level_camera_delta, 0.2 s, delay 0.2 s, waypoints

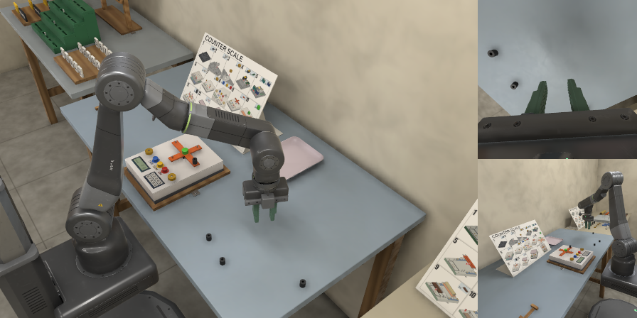R 57 926 835, -1 100 1, 99 0 14, 32. Base. Camera 1050, -1 65 76, 100 1 0

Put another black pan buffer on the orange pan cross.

R540502446499477499500 B500500500
